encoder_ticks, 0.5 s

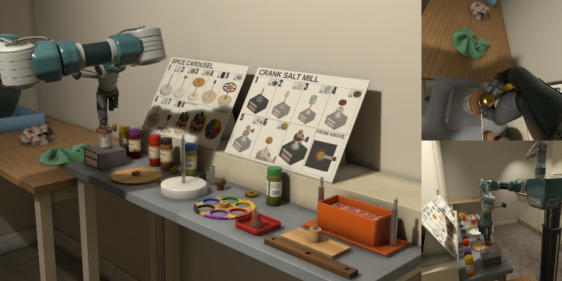R joints 97 21 -107 100 77 -42 28, 515 118 165, -1 -2 -100, 52 85 -2, 29, tips 15 24 124, 24 68 125, 7 68 125, -10 41 60, -22 40 54. Torso joints 751. Camera -644 -1472 569, 71 66 -24, 68 -73 0
3154,2288,831,3183,2930,1571,2363,29,15,24,124,24,68,125,7,68,125,-10,41,60,-22,40,54,751

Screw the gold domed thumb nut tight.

2974,2257,1072,2982,3258,1333,1540,27,15,26,124,24,68,125,7,68,125,-10,40,66,-21,40,58,752
